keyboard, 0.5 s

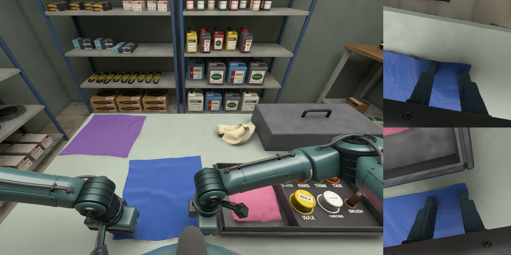R 36 531 192, -1 100 1, 0 1 -100, 31. L -195 531 168, 0 100 0, -100 0 7, 31. Base. Head 0 40. Camera 545, 0 64 77, 100 0 0

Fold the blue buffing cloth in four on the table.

R> s9 z16 L> a9 z15
